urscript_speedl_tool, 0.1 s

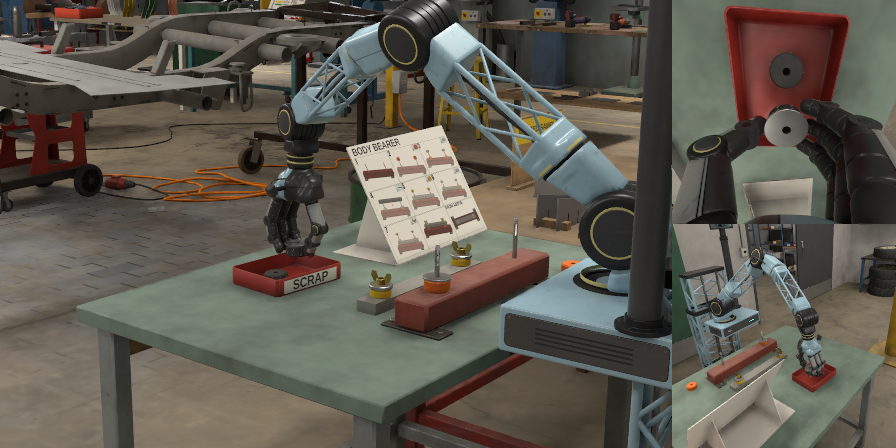R -82 646 2366, -3 100 2, -72 -4 69, 47, tips 0 -34 176, 30 29 177, 0 36 179, -30 29 177. Base. Camera 727, 0 25 97, 100 0 0

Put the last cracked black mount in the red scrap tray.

speedl(in_tool([0.003, -0.011, 0.148, 0.00, 0.00, 0.00]), a=5)
rq_move(201)
set_thumb([0.000, 0.000, 0.000])
set_index([0.000, 0.000, 0.000])
set_middle([0.000, 0.000, 0.000])
set_ring([0.000, 0.000, 0.000])
set_base([0.000, 0.000, 0.00])
